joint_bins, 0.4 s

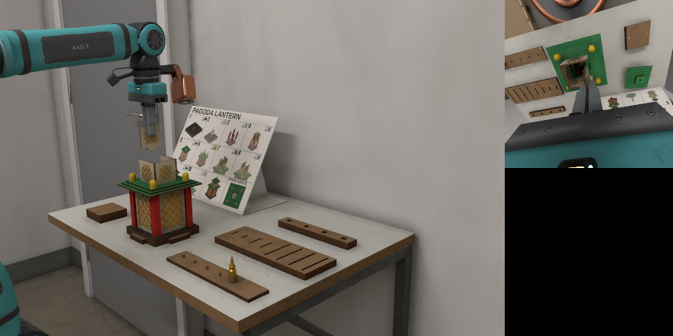R joints -20 -17 104 0 93 7, 450 139 271, 0 0 -100, -22 97 0, 3. Camera 22 -1142 502, 48 84 -25, 87 -50 -2

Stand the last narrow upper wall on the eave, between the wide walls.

127 128 131 128 126 129 0
